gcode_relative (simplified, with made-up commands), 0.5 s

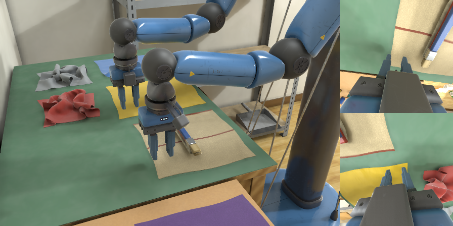R 603 -85 847, 0 0 -100, 100 -2 0, 30. L 592 179 842, 1 0 -100, -100 3 -1, 30. Base. Camera 791 766 1312, -30 -81 -50, -93 36 -2

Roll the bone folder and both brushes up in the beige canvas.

T2 G91 G1 X6.0 Y-34.0 Z0.2
M100 (base) -6.5 34.2 0.0
